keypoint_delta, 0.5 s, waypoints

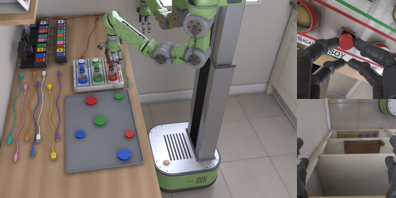R 5 1161 2058, 0 100 0, 17 0 -98, 126, tips 18 -74 147, 18 74 147, -18 74 147, -18 -74 147. L -156 1089 1530, 0 100 0, -57 0 82, 17, tips 18 16 147, 18 -17 146, -18 -10 145, -18 11 145. Base. Camera 1157, 2 66 75, 100 -3 0

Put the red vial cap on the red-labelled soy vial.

R500500500500500500500500500 L499499500497500502503499496t500501500i500499500m500498500r500502500
